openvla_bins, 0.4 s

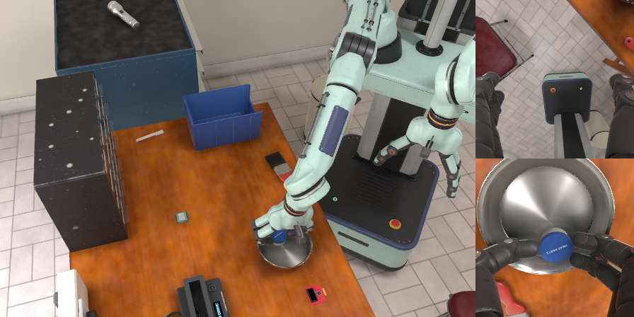R 114 215 1216, -15 55 82, -97 7 -23, 41, tips 0 -32 158, 15 31 160, -15 32 160. L 439 35 1079, 0 66 75, -88 -36 32, 152, tips 0 92 177, 15 -91 178, -15 -91 178. Camera 1084, 0 -66 -75

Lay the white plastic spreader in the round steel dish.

128 125 125 128 128 128 71 128 127 128 128 129 128 128 128 128 128 128 128 128 128 128 255 128 128 128 128 128 128 128 128 128
